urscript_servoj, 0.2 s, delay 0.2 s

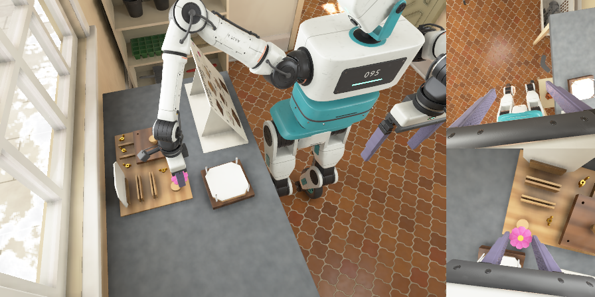R joints 27 130 -77 110 -60 44 55, 151 -609 906, 0 0 -100, -99 -11 0, 57. L joints 122 2 -87 82 -59 98 -98, 368 -56 1165, 0 0 -100, 0 -100 0, 128. Torso joints 381. Base. Camera 650 -576 1769, -55 14 -83, 26 97 -1
servoj([0.4736, 2.2744, -1.3385, 1.9173, -1.0439, 0.7689, 0.9640]) # right
rq_move(141) # right
servoj([2.1286, 0.0427, -1.5186, 1.4262, -1.0244, 1.7142, -1.7021]) # left
rq_move(0) # left
set_torso([0.381])
set_base([0.000, 0.000, 0.0000])

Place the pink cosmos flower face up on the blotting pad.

servoj([0.4885, 2.3953, -1.1687, 2.2611, -1.1886, 0.8003, 0.8783]) # right
rq_move(147) # right
servoj([2.1272, 0.0428, -1.5195, 1.4283, -1.0259, 1.7117, -1.7011]) # left
set_torso([0.382])
set_base([0.000, 0.000, -0.0002])
